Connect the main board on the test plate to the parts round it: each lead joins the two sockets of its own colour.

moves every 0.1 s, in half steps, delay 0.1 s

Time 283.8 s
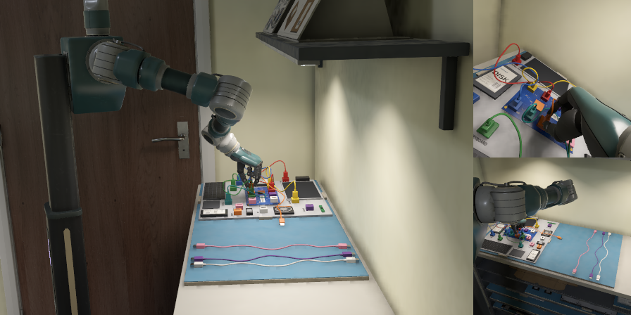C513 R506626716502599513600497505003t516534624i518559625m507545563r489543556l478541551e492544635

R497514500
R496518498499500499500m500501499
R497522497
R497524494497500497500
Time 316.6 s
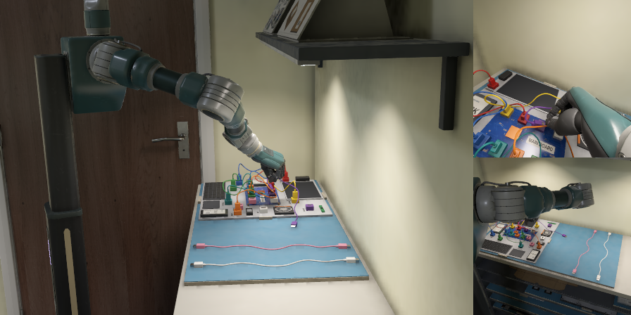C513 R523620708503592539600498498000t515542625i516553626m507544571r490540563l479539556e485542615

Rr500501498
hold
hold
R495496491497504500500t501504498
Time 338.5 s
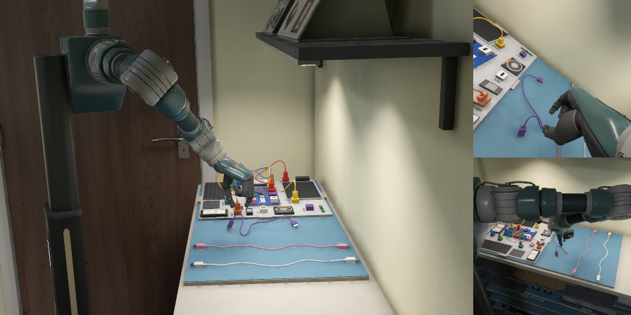C513 R496618638500600500600500493013t515527625i515566625m506544574r490540567l478539560e448523575

hold
hold
hold
hold
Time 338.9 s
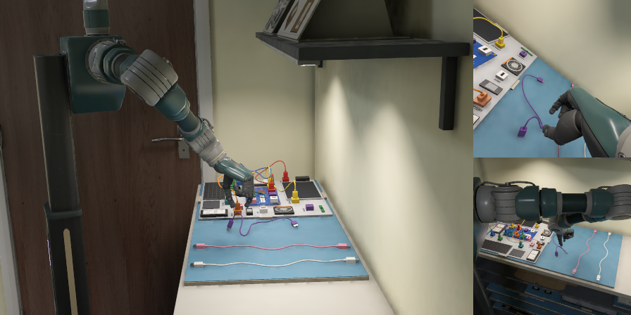C513 R496618638500600500600500492013t515527625i515566625m506544574r490540567l478539560e448523575

hold
hold
hold
hold
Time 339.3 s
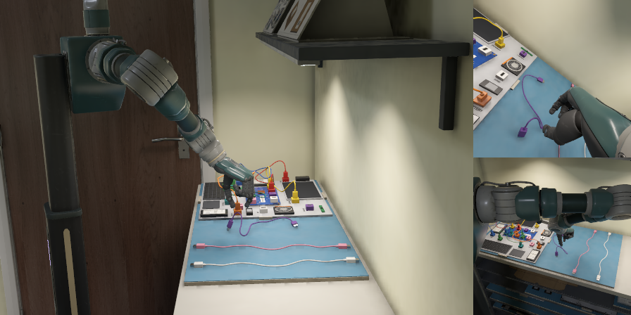C513 R496618638500600500600500492013t515527625i515566625m506544574r490540567l478539560e448523575

hold
hold
hold
hold
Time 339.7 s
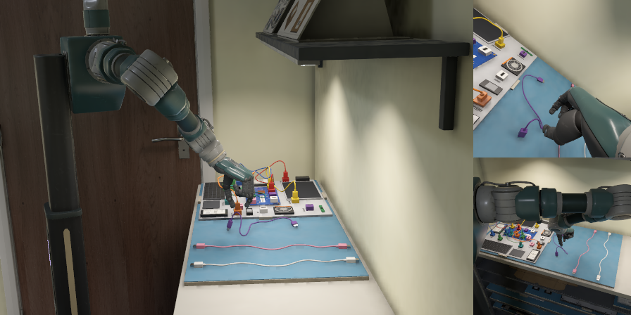C513 R496618638500600500600500492013t515527625i515566625m506544574r490540567l478539560e448523575

hold
hold
hold
hold
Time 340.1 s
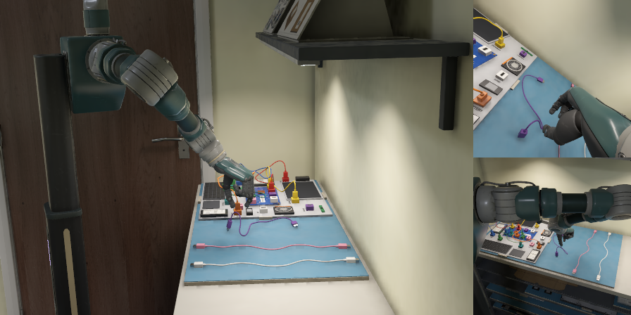C513 R496618638500600500600500492013t515527625i515566625m506544574r490540567l478539560e448523575

hold
hold
hold
hold
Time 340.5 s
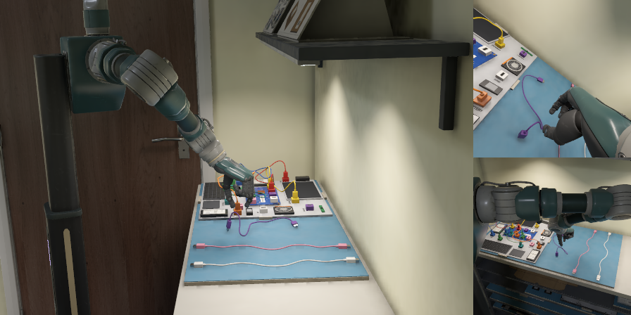C513 R496618638500600500600500492013t515527625i515566625m506544574r490540567l478539560e448523575

hold
hold
hold
R516496509494500500500
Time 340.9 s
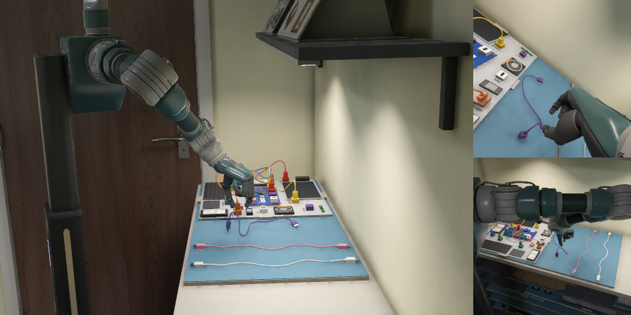C513 R496618638500600500600500492013t515527625i515566625m506544574r490540567l478539560e448523575

R537494518489498499500
R555494526479494497500
R564496529469492495500
R563498532462492494500
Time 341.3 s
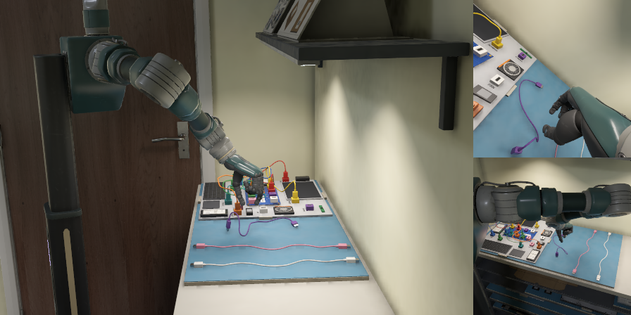C513 R505617641501599489600498495013t515527625i515566625m506544574r490540567l478539560e455526579

R559498530461492492500
R554498527462492491500
R552500526462492491500
R554502527464492490500e560516570
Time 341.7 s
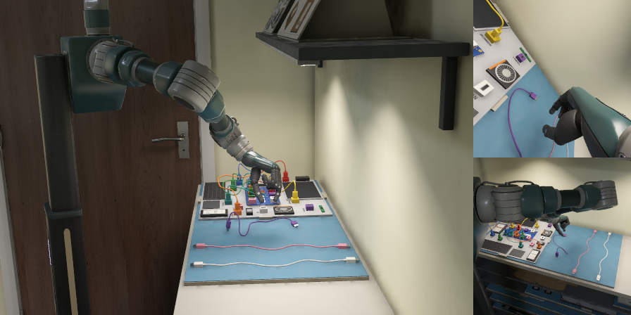C513 R518617646507593463600493502013t515527625i515566625m506544574r490540567l478539560e471531592

R554504527465492491500
R551512527467492490500
R543526524468492491500
R529538517474494491500
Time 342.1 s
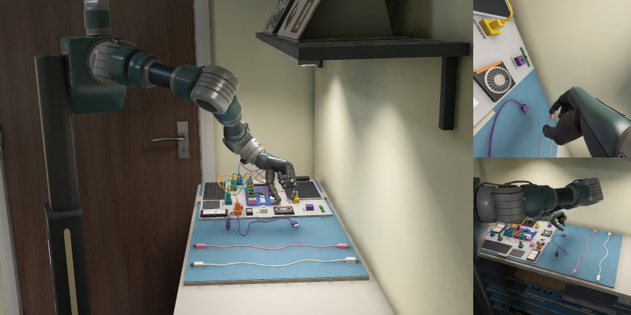C513 R530619650515580442599489510013t515527625i515566625m506544574r490540567l478539560e482535607

R518542511482494492500
R507538505490496495500
R501530501
hold
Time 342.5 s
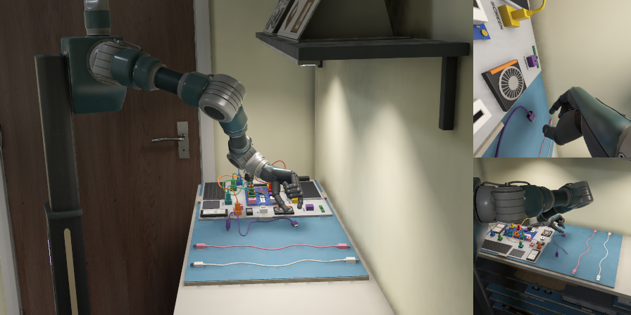C513 R534627652520572433598486515013t515527625i515566625m506544574r490540567l478539560e486541617

R496504501
hold
hold
hold
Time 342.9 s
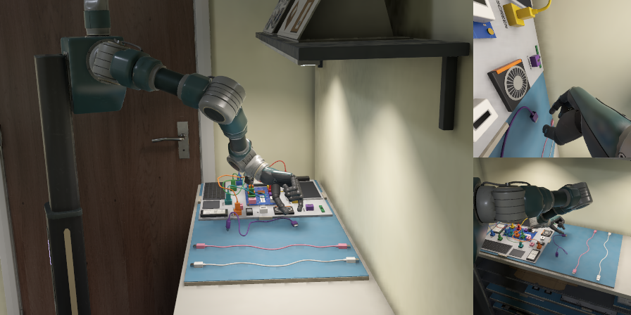C513 R534628652520572434598486515013t515527625i515566625m506544574r490540567l478539560e486543618

hold
hold
hold
hold
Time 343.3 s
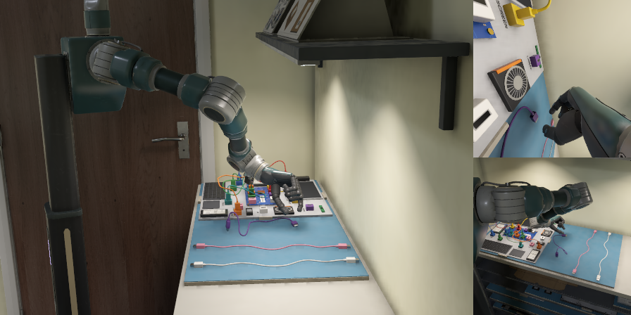C513 R534628652520572434598486515013t515527625i515566625m506544574r490540567l478539560e486543618

R500514506e504504513
R502528509e505512520
R501534510500498500500e503518521
R501532507
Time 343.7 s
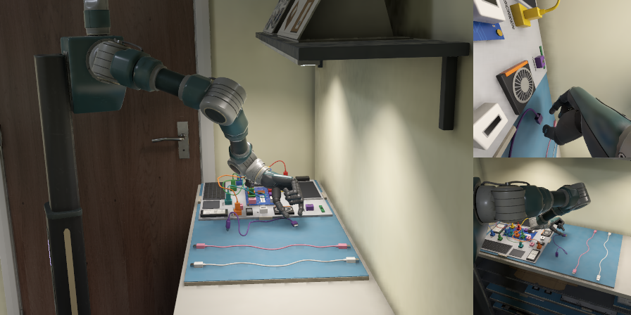C513 R535632653520572434598486515013t515527625i515566625m506544574r490540567l478539560e487544620

R498524504
R496516501
R497506500
hold
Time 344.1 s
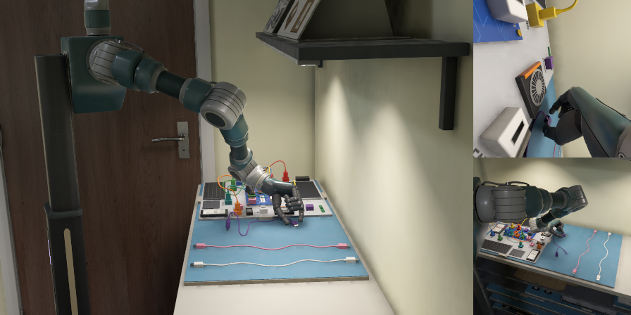C513 R535637653521572434598486515013t514527624i515566625m506544574r490540567l478539560e487547623

Rt501500500
Rt501503500i500498500
Rt501506500i500496500
Ri500496500
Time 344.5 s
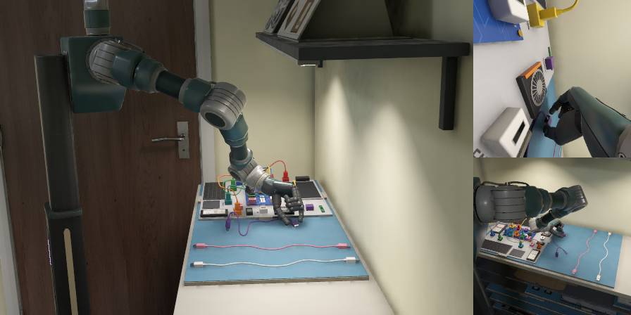C513 R535637653520572434598486515012t514528625i515566625m506544574r490540567l478539560e487547623

Rt501506500i500495500
R499500501501500499500t501506500i500495500
Rt501506500i500495500
Rt502503499i500498499
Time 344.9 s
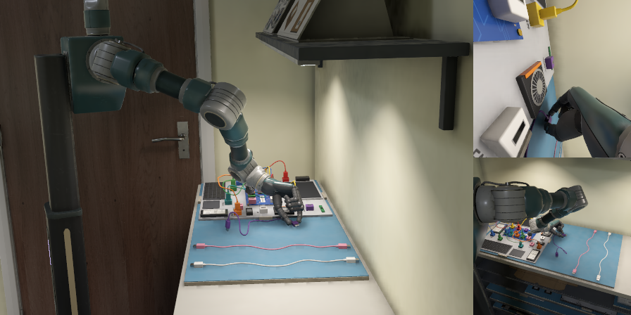C513 R535637653520573434598486515005t513533625i515561626m506544574r490540567l478539560e487547623

Rt503507498i501494498m500500499r500500498l501500499
Rt503511496i502490496m500500497r500500497l501500497
Rt503509497i501492498
Rt503507498i501494498m500500497r500500497
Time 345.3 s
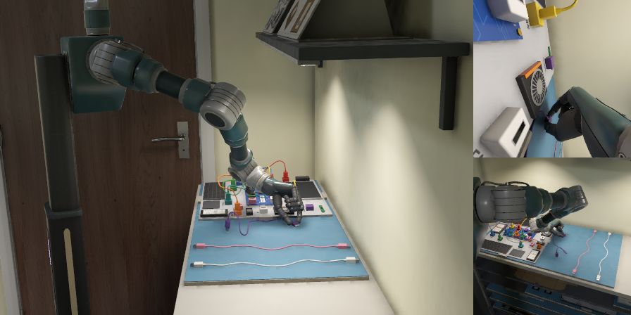C513 R535637653521573434598486515003t513534625i516560625m506544572r491540564l479539558e487547623

Rt502505499i500496499m500500497r500500497l500500498
Rm500500497l500500498
Rm500500497r499501498l500500498
Rl500501498
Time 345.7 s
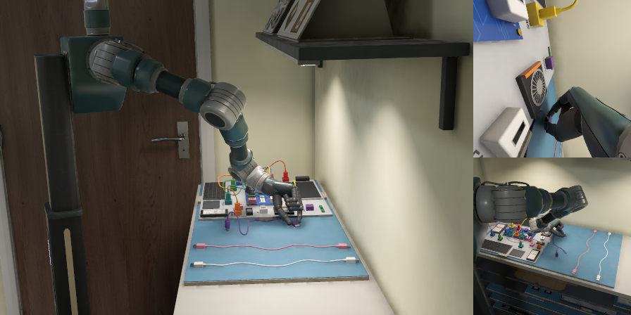C513 R535637653521573434598486515004t513533625i515560625m506544569r491540561l479540555e487547623

hold
hold
hold
hold
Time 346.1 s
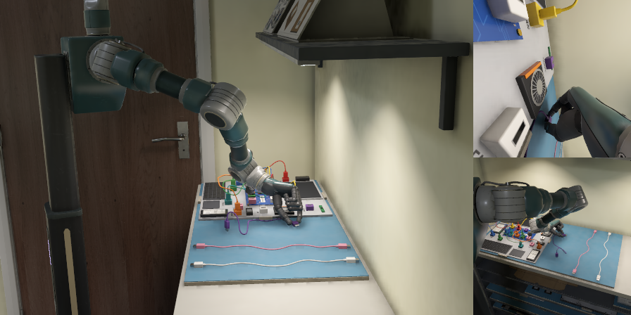C513 R535637653521573434598486515004t513533625i515561625m506544567r490541560l478541554e487547623

hold
hold
hold
hold
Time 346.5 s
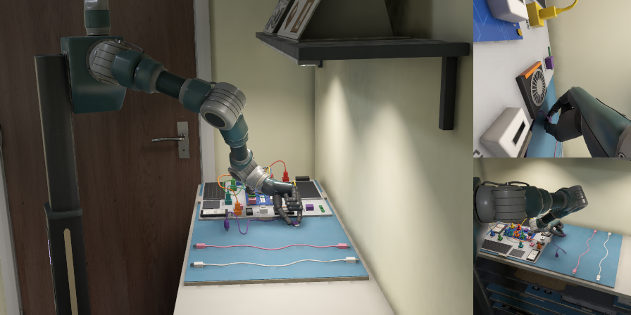C513 R535637653521573434598486515004t513533625i515561625m506544567r490541560l478541554e487547623

R496476501t503507498i501494498r500501499
R496450501504500502500t503508498i501493498m500500498r500501498
R499416501515502505500t502509498i501492498l500501499e496444450
R498396507525504507500m500500497r500501498l500501498e488432436
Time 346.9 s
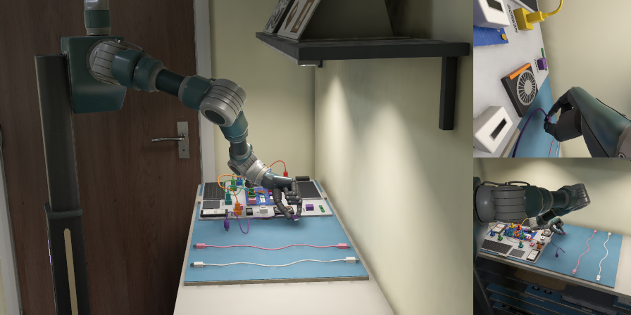C513 R535631654520574436598487515004t515534625i516560625m506544566r490542559l478541554e486545620

R496386514532506509500t500509497i501491497r500501498e480434432
R493390522536506510500m500501498e475444439
R491398532536504510500t501511496i502489496e476452449
R489410542536504510500t501509498i501492498r500501499e481460464
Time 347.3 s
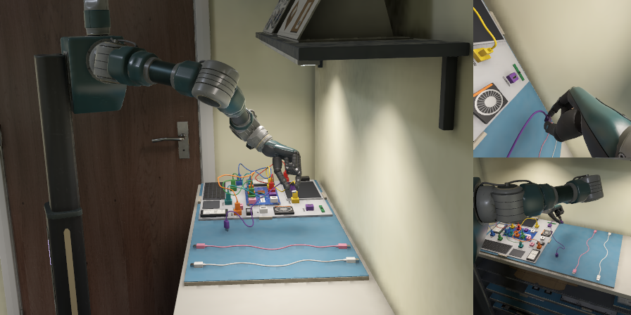C513 R534608657513588455599490509004t515534624i516560625m506545564r490542557l478542552e483531607

R487424555538506509500
R485440567538506509500r500500499
R482460575536504508500t501508498
R480476582538504506500
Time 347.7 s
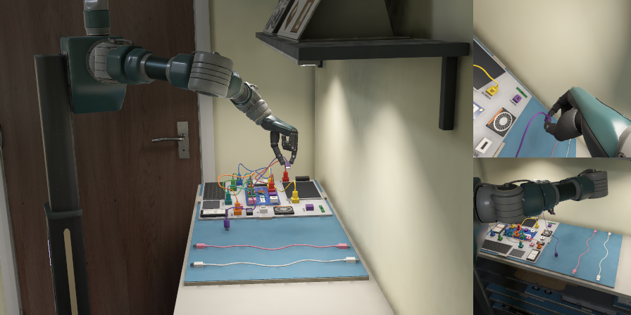C513 R531594670506598480600495503004t515534625i515561626m506545564r490543556l478542552e480525602

R477490585538504506500
R477496588538504506500e513510521
R477502588538506506500e516510526
R477510588538506506500
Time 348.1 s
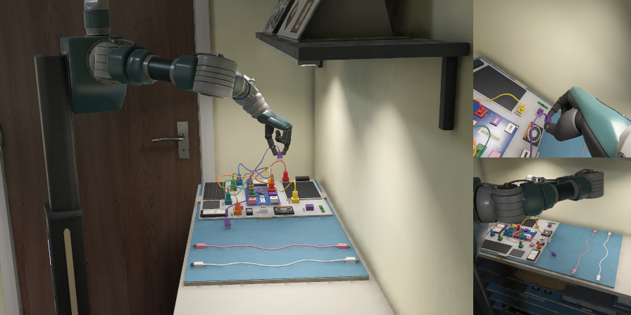C513 R527592689501600507600499500004t515534625i515560626m506545563r490543556l478542552e483527606

R477536579539504505500
R481566566538504503500
R485588540532504503500t500509497i501490497
R492592521527502503500t500511496i502489496e489552502
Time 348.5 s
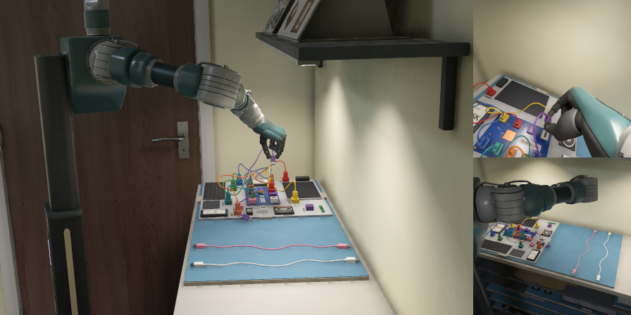C513 R523601706498594533600503496004t515534625i515560626m506545563r490543556l478542552e485534611

R494582508517500501500t500512496i502487495e490542504
R496566504507500499500t502514496i503486495m500500499l500500499e493536507
R496548501t502513496i502488496e497526508
R496532501t502508498i501493498e498516507
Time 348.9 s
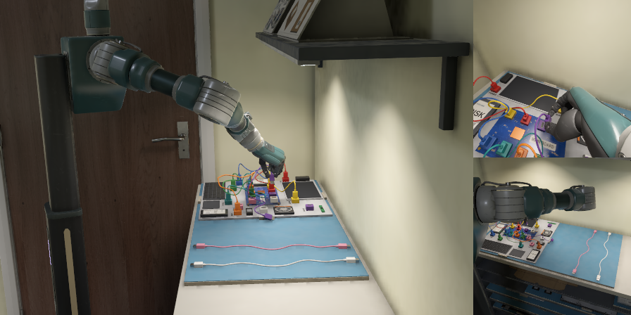C513 R523617708497590543600505496003t513534624i516560625m506545563r490543556l478542551e483543612

R497518500
Rm500500501l501500501
hold
hold
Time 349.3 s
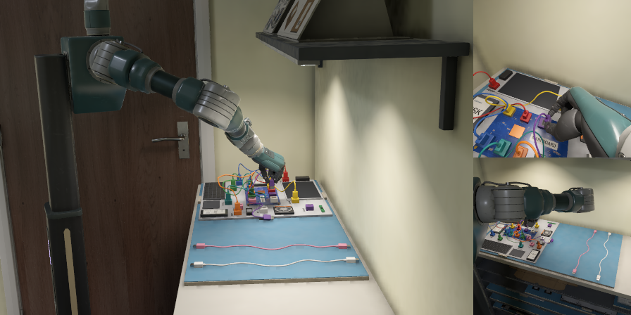C513 R523620708498590543600505496004t514534624i516560625m506545563r490543556l478541551e483546613

hold
hold
hold
R498500510501502499500
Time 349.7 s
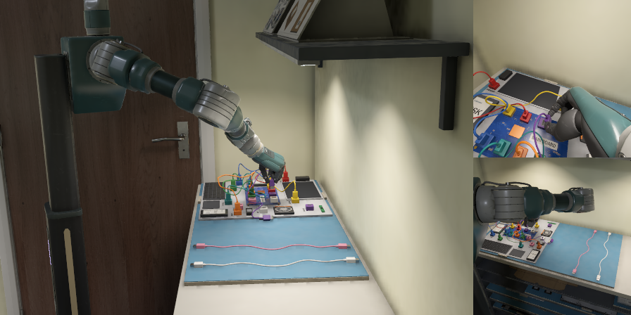C513 R523620708498590543600505496004t514534624i516560625m506545563r490543556l478542551e483546613

R499502520
R499510523500502497500
R498514518502502496500
R497514511
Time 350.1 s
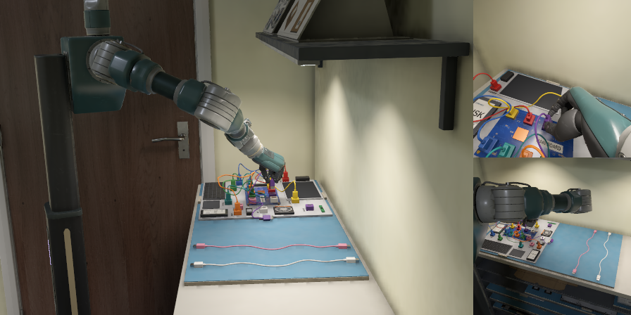C513 R523622711499590544600503494004t514534624i516560625m506545563r490543556l478542551e483547615

R497510505500502497500
R499508501
R499506501
R497502503
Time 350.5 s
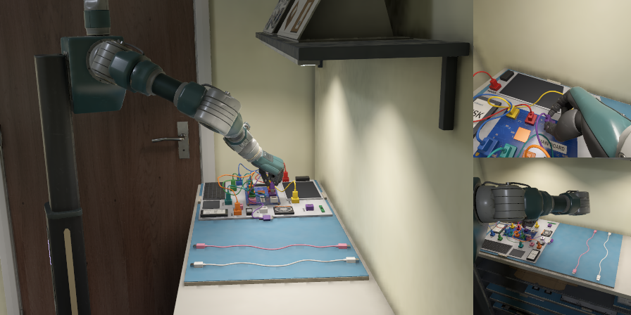C513 R523624712501590544600502493004t514534624i516560625m506545563r490543556l478542551e483550617

R494502503
hold
R497500500
R499500499487498501500
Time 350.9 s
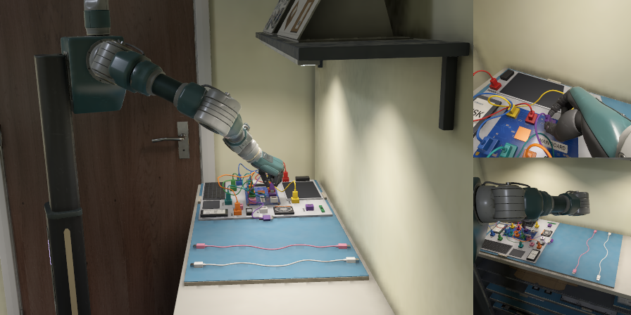C513 R523625712501590544600502493004t514534624i516560625m506545563r490543556l478542551e483550617

R499500499475496499500
R500498500467496500500e524480535
R499500499466496498500
R499500496466496498500
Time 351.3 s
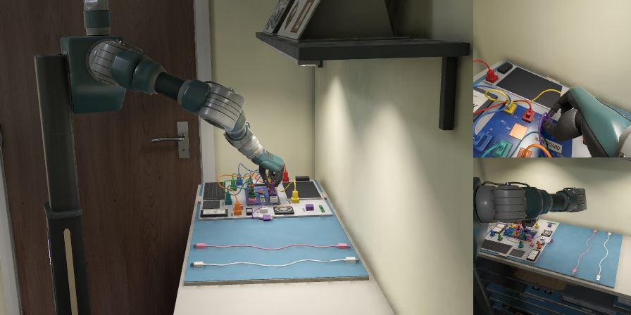C513 R523625711501596528600501496004t515534624i516560625m506545563r490543556l478542551e486548622

R497500494469496498500
R497500497480498499500t500509497i501491497
Rt500508498
R497500500
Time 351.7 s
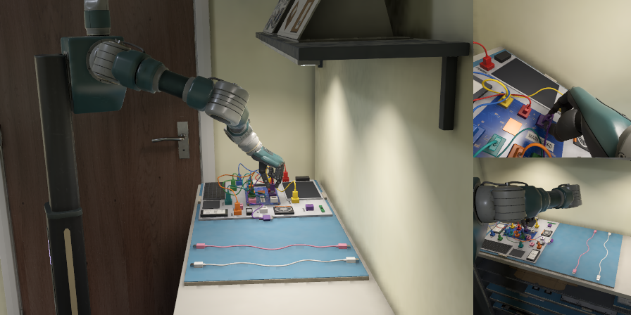C513 R523625710501599511600499498004t515534624i516560625m506545563r490543556l478542551e489546628

Ri501492498
hold
hold
R497500505495498497500t501510497i502490497
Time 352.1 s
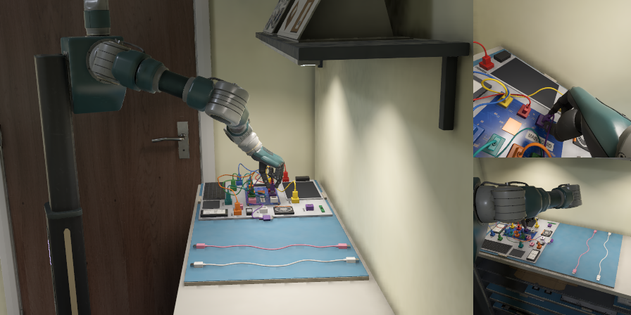C513 R523625710501599511600499498004t515534625i516560625m506545563r490543556l478542551e489546628

R495500507489496494500t501515495i503485495
R495500507490496495500t502519493i503482493
R496502504t502517494i502484494m500500499
R497506500499500496500l500500499
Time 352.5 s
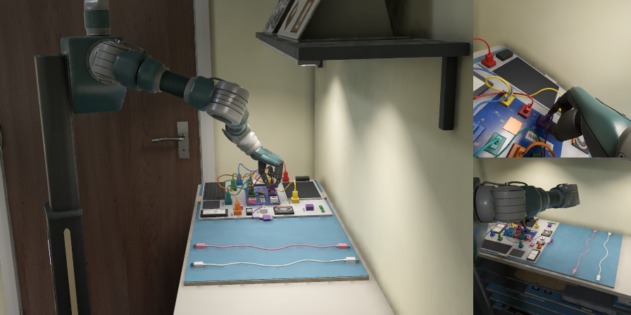C513 R523625711503600506600497500003t514535624i516560625m506545563r490543556l478542551e490547631

R496510498t502518493i503482493e501502507
R496514498t503522492i504479492
R497516500499500499500t503525490i504476489
R493516498499500493500t504528488i505473487
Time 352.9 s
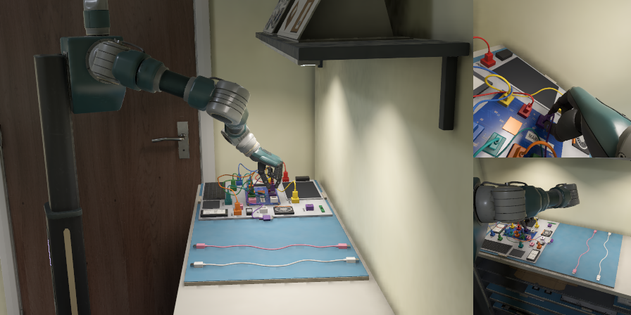C513 R523626710506600506600494500002t515535624i517560625m506545563r490543556l478542551e490547631

R492516500500500492500t504531486i503470485
R497518500500500506500t504534484i503468483
R504516502498500518500
R497514503500500506500
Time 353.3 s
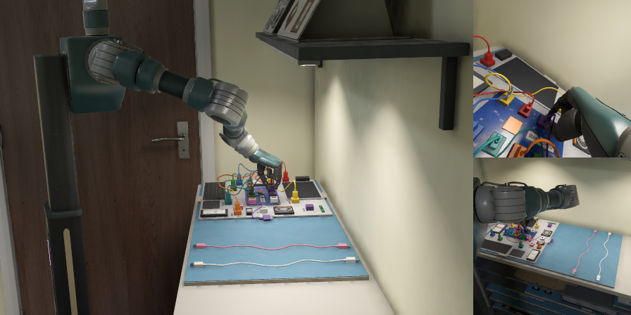C513 R523627710506600506600494500002t514535624i516559625m506545562r490543556l478542551e490548632

R490514504499500487500
R494516503500500497500
R501516501499500514500
R499516499500500506500e501496499
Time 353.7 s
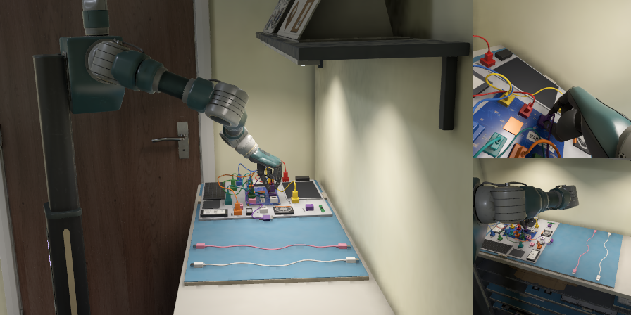C513 R523627710506600506600494499002t514535624i516559625m506545562r490543556l478542551e489548632

R492516497498498489500
R492516500498498491500
R496516501498500504500
R499516501501500507500
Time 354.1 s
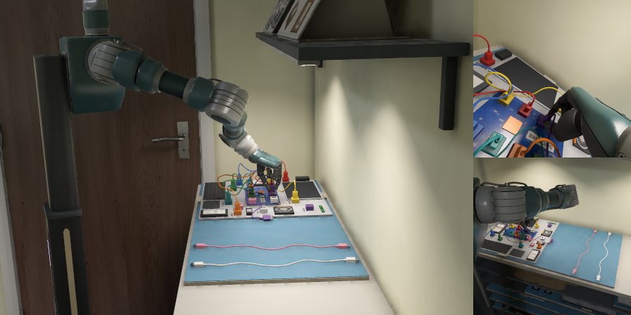C513 R523627710509600505600491500002t514535624i516559625m506545562r490543556l478542551e490548632

hold
hold
R497518500500502503500
R496520498500504503500
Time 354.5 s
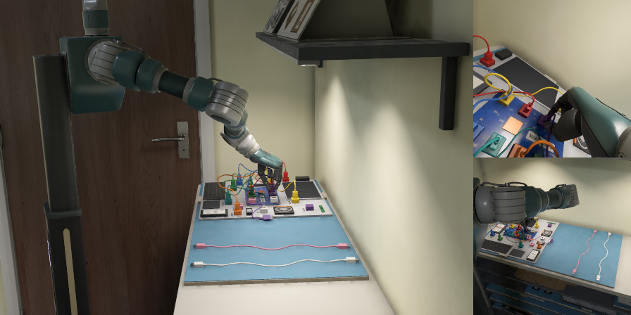C513 R523627710507600506600493499002t514535624i516559625m506545562r490543556l478542551e490547632

R493522498502504496500
R493522498500502492500
R496524498500500503500
R500520503499498514500
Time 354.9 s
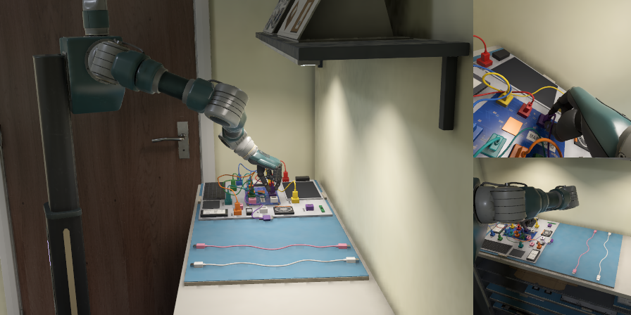C513 R523628710510599507599490497002t514535624i516559625m506545562r490543556l478542551e489549632

R496518504498500504500
R490518504498500489500
R494520503499500499500
R499520499499498514500
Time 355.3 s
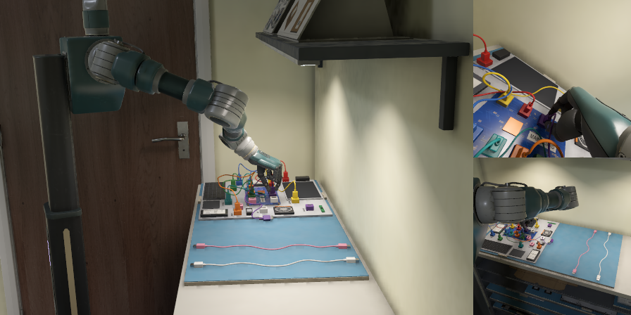C513 R523628710510599506599490497001t513536624i516560625m506545562r490543556l478542551e489549632

R499520499499498511500
R494520500499500499500e500504506
R493520501499500496500
hold
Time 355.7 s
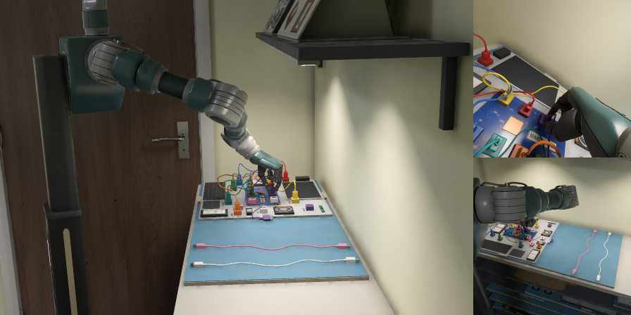C513 R523628710507600507600493497001t513536624i516560625m506545562r490543556l478542551e489548632

hold
R496508501500500500500t505527489i505473488r500501499
R497496503t504519494i503481493
R497494503t503514496i502485495
R497492503t503512497i502488497
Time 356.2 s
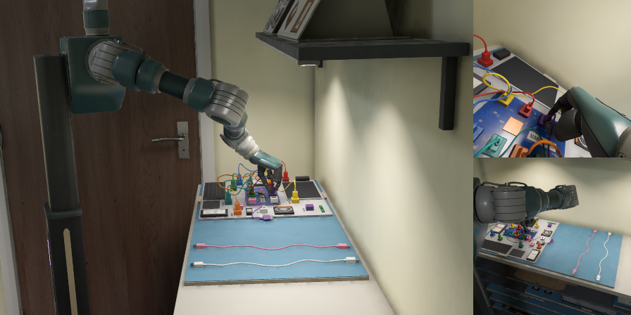C513 R523628710507599507600493497002t513535624i516560625m506545562r490543556l478542551e490548632

R497492503t502510497i501491497
Rt502506498i501494498m500500501r500499501l500500501
R497494503i501494498m500499503r500499503l501499502
Rt502507499m500499504l501499503
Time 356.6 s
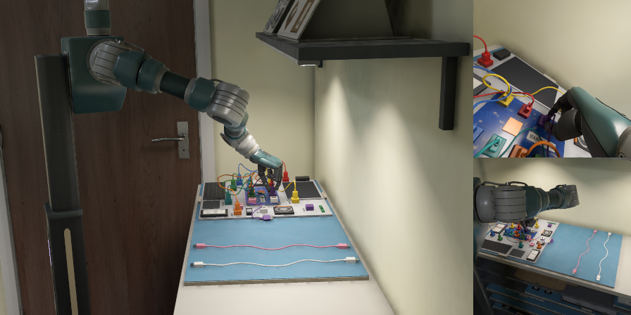C513 R523627710507600506600493497004t513534625i515561626m506545563r490543556l478542551e490548632

Rt502507499m500500502l500500501
Rt501503499i500497499m500500502r500499502l500500502
Rt502498499i500502499m500501504r500498504
Rt501494500i499505500m500500504r500499503l501498506
Rt501494500i499505500
